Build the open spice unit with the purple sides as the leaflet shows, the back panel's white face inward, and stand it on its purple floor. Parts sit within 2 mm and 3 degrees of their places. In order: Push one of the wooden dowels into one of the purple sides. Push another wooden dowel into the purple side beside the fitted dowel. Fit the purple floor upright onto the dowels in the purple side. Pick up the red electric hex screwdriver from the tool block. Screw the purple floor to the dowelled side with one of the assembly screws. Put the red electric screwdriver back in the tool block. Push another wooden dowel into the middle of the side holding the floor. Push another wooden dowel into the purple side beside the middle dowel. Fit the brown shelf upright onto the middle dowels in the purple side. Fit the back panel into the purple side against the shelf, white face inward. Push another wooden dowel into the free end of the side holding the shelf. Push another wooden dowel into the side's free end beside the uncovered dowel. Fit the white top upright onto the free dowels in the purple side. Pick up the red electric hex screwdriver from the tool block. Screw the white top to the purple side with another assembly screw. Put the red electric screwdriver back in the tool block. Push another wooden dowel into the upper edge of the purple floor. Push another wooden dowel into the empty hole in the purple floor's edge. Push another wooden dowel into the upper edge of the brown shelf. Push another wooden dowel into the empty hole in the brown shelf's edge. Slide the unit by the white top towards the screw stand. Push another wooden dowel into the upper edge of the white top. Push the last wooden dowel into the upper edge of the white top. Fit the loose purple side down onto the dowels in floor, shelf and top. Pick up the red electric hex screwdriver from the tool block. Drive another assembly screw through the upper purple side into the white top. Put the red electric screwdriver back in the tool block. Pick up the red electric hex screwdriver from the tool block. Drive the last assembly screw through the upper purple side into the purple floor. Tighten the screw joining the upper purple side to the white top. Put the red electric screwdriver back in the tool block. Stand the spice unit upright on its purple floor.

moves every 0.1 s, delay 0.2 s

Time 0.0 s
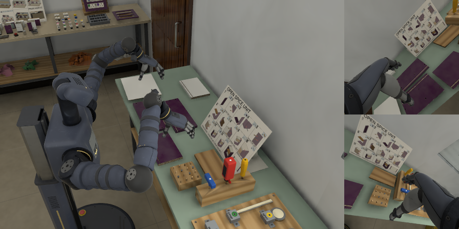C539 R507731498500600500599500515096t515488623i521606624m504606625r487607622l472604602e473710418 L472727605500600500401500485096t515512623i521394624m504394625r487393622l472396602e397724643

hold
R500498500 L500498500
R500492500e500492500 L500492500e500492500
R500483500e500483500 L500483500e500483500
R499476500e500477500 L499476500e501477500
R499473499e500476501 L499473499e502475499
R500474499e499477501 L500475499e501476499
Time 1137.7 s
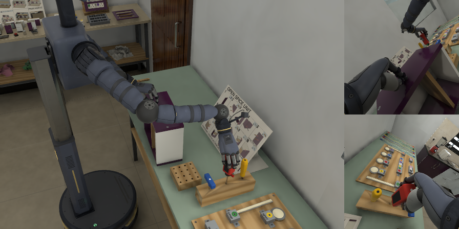C539 R567754480516599499517496402031t493523621i522565626m507575628r488575622l473561609e477695491 L477744569548586485418550528000t513452621i524452625m506446627r490459563l479460557e404736656

R502515500
R502519500
R501518500
R501514500
R502510500
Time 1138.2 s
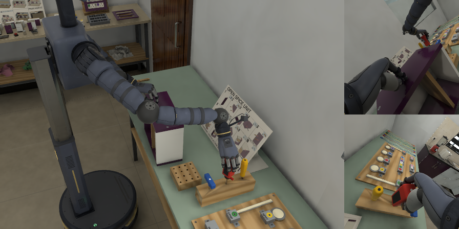C539 R567760480516599499517496402031t493523621i523565626m507575628r488575622l473561609e477697493 L477744569548586485418550528000t513452621i524452625m506446627r490459563l479460557e404736656

R502505500
hold
hold
R502502500t505515498i499493498m499492498r501499500
Rt500501500i500499500m500499500r500499500
Rt500498500i500502500m500502500r500502500l500502500
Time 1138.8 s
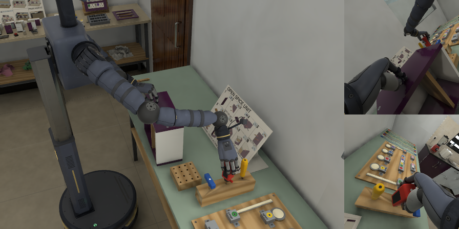C539 R567764480516599499517496402031t493523621i523565626m507575628r488575622l473561609e477699495 L477744569548586485418550528000t513452621i524452625m506446627r490459563l479460557e404736656

Rt501497500i500503500m500503500r500503500l500503500
Rt501497500i500504500m500504500r500505500l500505500
Rt507494501i500510499m499506498r500509500l500511500
Rt514488502i499516499m499511497r500515500l499518501
Rt516482503i499522500m498516498r500519499l498525499
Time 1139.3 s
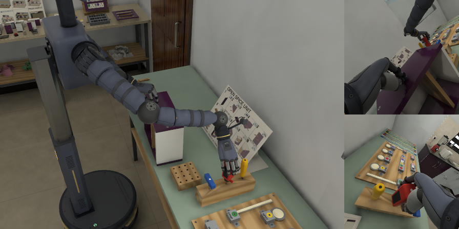C539 R567764480516599499517496402039t493519621i523569626m507578628r488579622l473565609e478699495 L477744569548586485418550528000t513452621i524452625m506446627r490459563l479460557e404736656

Rt513486502m498511499l500520498
Rt509492501i499509500m498505499r500505499
Rr500498500
Rt503500500m500499500r500495500
Rl500501500
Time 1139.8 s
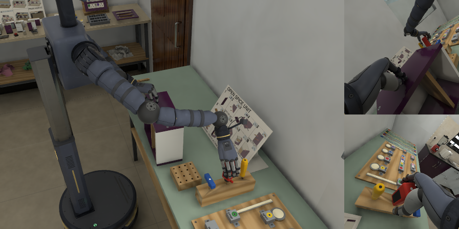C539 R567764480516599499517496402076t512501624i521592626m504593625r487598621l472593608e477699495 L477744569548586485418550528000t513452621i524452625m506446627r490459563l479460557e404736656

Rt501500500
hold
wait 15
R502488500 L501509502501500502500
R502474500 L501503501
R501466499 L500497501500500501500e504497501
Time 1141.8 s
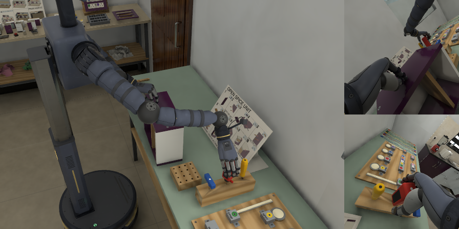C539 R567764480516599499517496402076t515501624i521592626m504592626r488593621l472594607e478699495 L477744569548586485418550528000t513452621i524452625m506446627r490459563l479460557e404736656

R500466501 L499490501t502500501i499503499m499507496e505496501
R498464502500498500500 L499482501500500499500t502498500i499501499e507495499
R496463504500495500500 L499477502t503497499i499502499m500507496e508494498
R493462506499489501500 L499474507499499501500t503496499r500500499e509492502
R490462509499484501500 L500474515499498504500t503494498i499502499m500508496l500500499
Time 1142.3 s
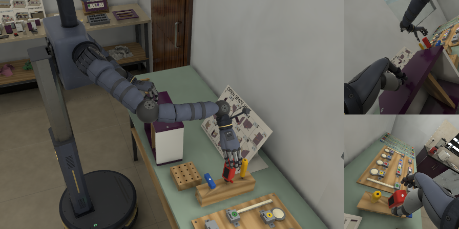C539 R568749481516599499517496402076t515501624i521592626m504592626r487593621l472594607e476693489 L477741569547587485418550528000t513454622i524453625m506448627r490459563l479460557e406735656

R489462510499482501500 L501476526499497507500t503493498i499502499
R489462511499481501500 L500479534499497508500m499509495
R489462511499481502500 L499483540499496509500t503496499i499501499m499508496r499500497l500499498
R488461511499481501500 L498487544499496510500t503504501i501497501m499504498
R488461511499482501500 L496493546499496510500m499503498r500500498e495491529
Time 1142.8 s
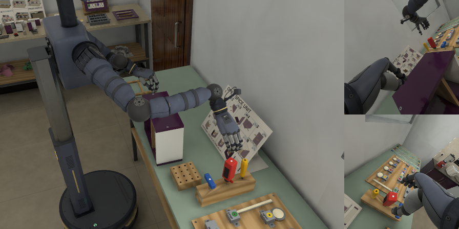C539 R563726485514599501545494411076t515501624i521592626m504592626r487593621l472594607e469682477 L476727579541590485413544524000t513453622i523453624m507447627r491459562l479460556e410730661

R489462511499482501500 L494498546499496510500t503503500m499503498r500500501l501500500e490492531
R490462511499481501500 L492501545499495509500t502502500r500500501e485494530
R489462510499481501500 L490503545499496508500
R488464510499482501500 L488506544500497508500i501498501
R488469511499482502500 L486507544500497507500
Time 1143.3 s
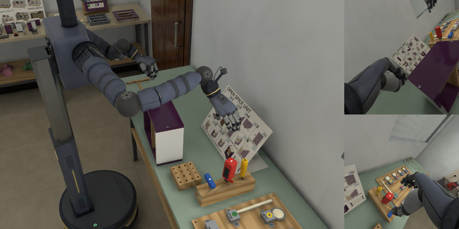C539 R557706491512599503573493432076t515501624i521592626m504592626r487593621l472594607e461670470 L473724603526596485405528516000t513455622i523453625m506447626r490459560l479459555e405726676

R489478511499482501500 L484508543500496506500t502502501
R490487511499482501500 L483508542500497506500
R489496510499482501500 L482508541500498506500i501499500
R489502510499481501500e486489494 L482509541501498505500t501502500
R489509510499482501500e485491494 L480510540501498504500
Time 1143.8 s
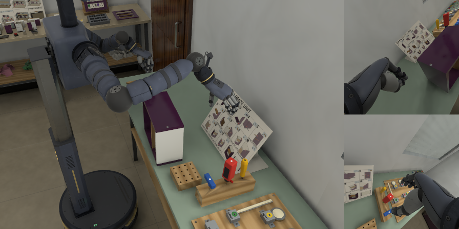C539 R551691497509600503591494460076t515501624i521592626m504592626r487593621l472594607e454662466 L464728627514598486402516510000t514456622i524451625m506448626r490459561l479460555e389724692

R489513510499482501500e486490495 L479510540501498504500
R489518510499482501500e487489496 L478510540502498504500
R489520511499482501500e489491497 L478510539502499503500i499501500
R489522511499482502500 L478511538502499503500t500500501
R489523511499481501500 L477512538503500503500m500502499
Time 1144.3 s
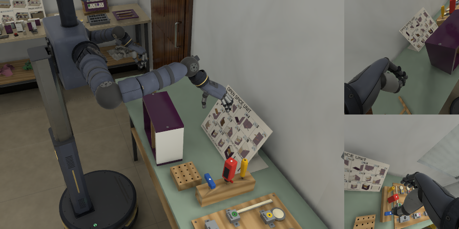C539 R545696502505600503600495494076t515501624i521592626m504592626r487593621l472594607e447656463 L453733648507599488401508507000t514457622i525450625m506448626r490459561l479460555e367716704

R489523510499481501500 L477515537503501502500
R489523510499482501500 L477517535504501502500
R489523511499482501500 L478521533504501502500i499502499
R489523511498482501500 L479525531504502502500t500499500
R490523511498482501500 L480530529504503501500m500503499
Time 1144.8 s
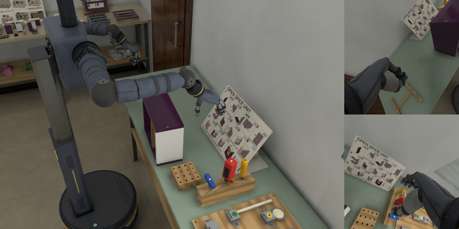C539 R538709508502600502596497528076t515501624i521592626m504592626r487593621l472594607e444653462 L440740669503600493400503507000t514457622i525450626m506448626r490459561l479460555e344701711

R490521510499483501500 L482530525504503501500
R494513506500489501500 L489519515503502501500
L496507505
hold
hold
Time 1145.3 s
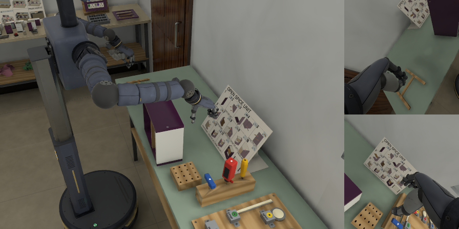C539 R533719513500600500583500555076t515501624i521592626m504592626r487593621l472594607e445655462 L430754682500600500401500512000t514457623i524450625m506449626r490459561l479460555e332689712

hold
hold
R499499501 L500499500
R498499501
R498499500 L500499500
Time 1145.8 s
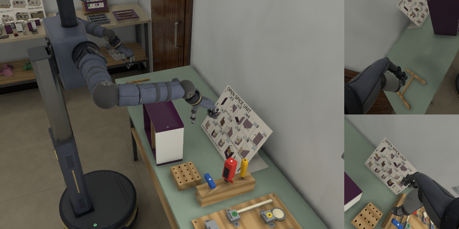C539 R533719513500600500583500555076t515501624i521592626m504592626r487593621l472594607e445655462 L430754682500600500401500512000t514457623i524450625m506449626r490459561l479460555e332689712

hold
hold
hold
B497500500
B488500500
B476500499
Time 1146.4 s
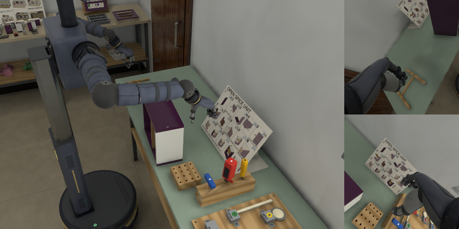C539 R532719513500600500583500555076t515501624i521592626m504592626r487593621l472594607e444655462 L430753682500600500401500512000t514457623i524450625m506449626r490459561l479460555e332689712

B465500498
B455500498
B447500498
B440500497
R499500500 B436500497
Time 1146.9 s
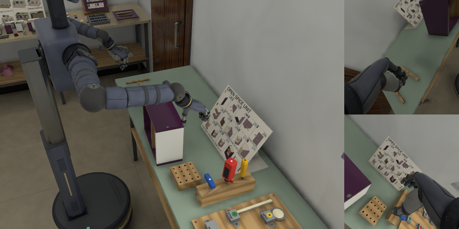C539 R520719506499600500583500555076t515501624i521592626m504592626r487593621l472594607e431655455 L419754676500600500401500512000t514457623i524450625m506449626r490459561l479460555e320689705

B434500497
B435500497
B437500497
B442500497
B449500498
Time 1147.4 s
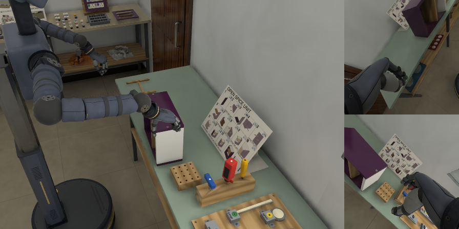C539 R489719488500600500584500554076t515501624i521592626m504592626r487593621l472594607e400655439 L389753659500600500401500513000t514457623i524450625m506449626r490459561l479460555e291689690

B458500498
B468500499
B479500499
hold
hold
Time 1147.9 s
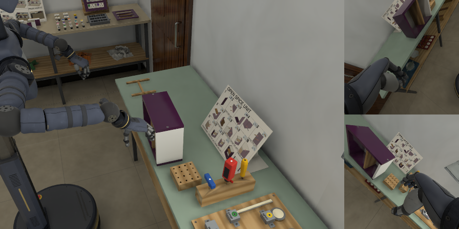C539 R465719475500600501584499554076t515501624i521592626m504592626r487593621l472594607e377655426 L366753646500600500401500514000t514457623i524450625m506449626r490459561l479460555e269689678

hold
hold
hold
hold
hold
